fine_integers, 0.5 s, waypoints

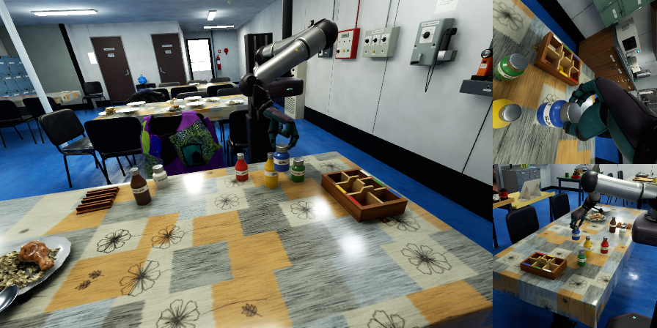R 557 -98 963, 31 -12 -94, 35 94 0, 35, tips 15 20 124, 24 70 125, 6 70 125, -10 42 56, -22 41 51. Base. Camera 1243 -358 1256, -88 16 -44, 21 98 -6
55657,-9800,96250,5033,27599,-906,3507,1517,1965,12430,2405,6970,12532,607,6975,12531,-1036,4223,5612,-2182,4146,5087,0,0,0

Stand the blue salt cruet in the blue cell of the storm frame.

65949,8888,96591,692,28063,-7,2019,1723,4862,11604,2251,5569,12201,537,5543,12017,-1058,4245,5586,-2142,4145,5081,12,-19,-1
